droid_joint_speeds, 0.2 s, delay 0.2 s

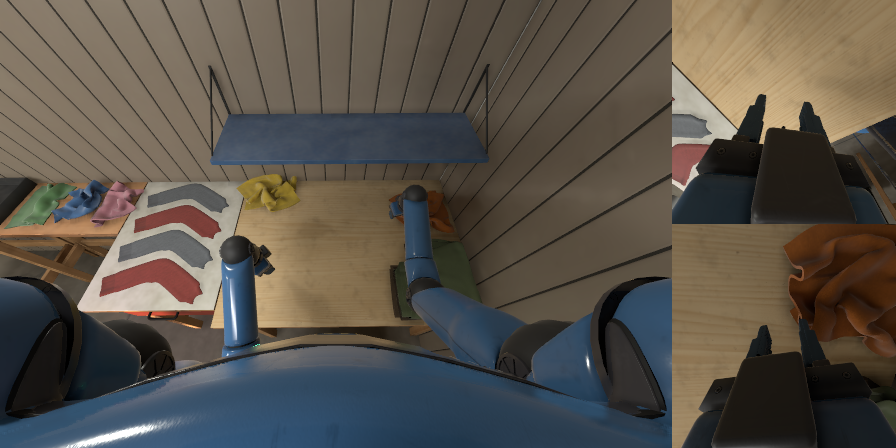R joints 5 20 78 1 -78 -20, 636 -258 72, 34 -2 -94, 24 -97 10, 41. L joints 7 -12 128 3 -102 -54, 390 242 123, 23 -2 -97, -73 -67 -16, 50. Torso joints 717. Base. Head 0 58. Camera 99 0 848, 53 0 -85, 0 -100 0

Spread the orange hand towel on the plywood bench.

[0.03, 0.06, -0.12, 0.00, 0.04, 0.04, 0.56, 0.05, -0.06, 0.06, -0.01, -0.02, 0.09, 0.47, 0.000, 0.000, 0.000, 0.00, 0.00, 0.00]
